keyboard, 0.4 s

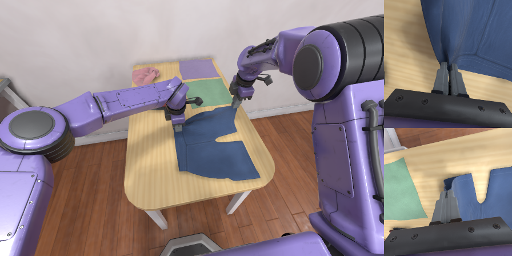R 190 460 521, -3 99 12, 21 12 -97, 2. L -59 517 438, -3 99 12, 18 12 -98, 8. Base. Head -10 50. Camera 1383, 0 76 64, 100 0 0

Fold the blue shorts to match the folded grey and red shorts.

R> d4 r10 s17 i2 x1 L> d1 r3 s5 i1 j1 x1
